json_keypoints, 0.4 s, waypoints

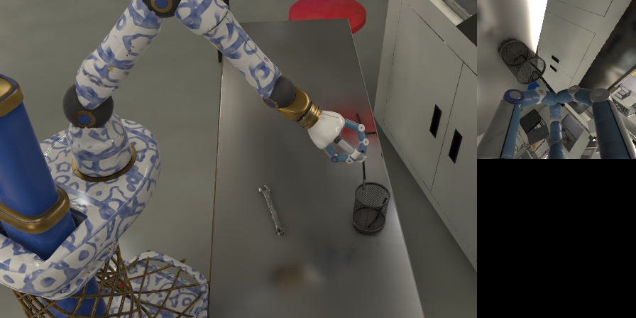R 329 -564 944, 22 -76 -61, 18 -59 79, 0, tips 0 -6 131, 8 3 132, -9 3 132. Camera -619 -870 1855, 60 42 -68, 52 -85 -5
{"arm": {"points": [302.2, -473.6, 1017.7, 326.9, -558.5, 936.0, 330.6, -570.4, 952.0], "thumb": [0.0, -6.1, 130.7], "index": [8.5, 3.5, 132.0], "middle": [-8.5, 3.3, 132.1]}}

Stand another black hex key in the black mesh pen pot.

{"arm": {"points": [289.7, -489.1, 1011.2, 315.2, -572.8, 928.4, 321.7, -583.7, 943.9], "thumb": [0.0, -2.1, 127.7], "index": [-0.3, -0.3, 125.3], "middle": [1.0, -0.7, 125.4]}}
